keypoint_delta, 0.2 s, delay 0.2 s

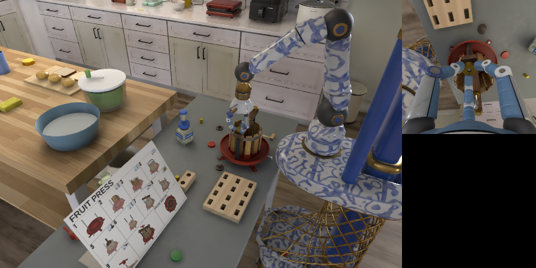R 155 704 959, 0 100 -1, -39 1 92, 21, tips 0 -18 147, 17 9 146, -16 8 146. Base. Camera 1703, -1 61 79, 100 1 0

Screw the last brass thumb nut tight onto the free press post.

R500500500469501516528500486t500514493i481491489m517491491 B500500500
